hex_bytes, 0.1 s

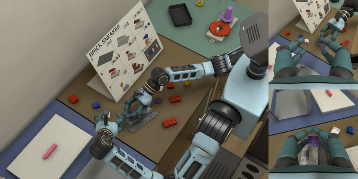R -48 1360 781, -62 58 -53, -64 0 77, 0, tips 19 -8 130, 19 6 130, -19 22 131, -19 -22 131. L -119 1237 690, 8 57 82, 100 -1 -9, 44, tips 19 30 131, 19 -30 131, -19 -31 131, -19 30 131. Base. Camera 1446, -2 83 56, 100 2 0

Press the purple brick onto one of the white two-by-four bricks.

7C08048207E2814803FFF80080080080080080080080080080080080080080080080080080099E800800800800800800800800800800800800800800800
